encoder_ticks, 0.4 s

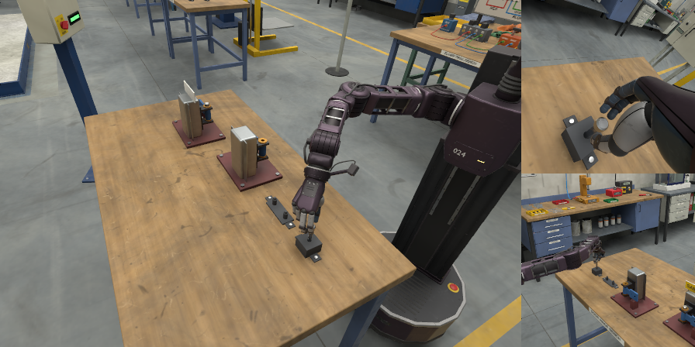R joints 99 37 -102 64 98 -50 15, 664 -176 95, -4 14 -99, 97 25 0, 28, tips 12 19 104, 20 60 105, 5 60 105, -8 34 56, -18 32 50. Torso joints 591. Base. Camera 1126 95 681, -55 -55 -64, -72 69 3
3176,2467,885,2777,3167,1485,2218,28,12,19,104,20,60,105,5,60,105,-8,34,56,-18,32,50,591,0,0,2048

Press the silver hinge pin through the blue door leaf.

3169,2467,885,2779,3162,1491,2222,26,12,21,104,20,57,105,5,57,105,-8,34,56,-17,32,50,591,0,0,2048
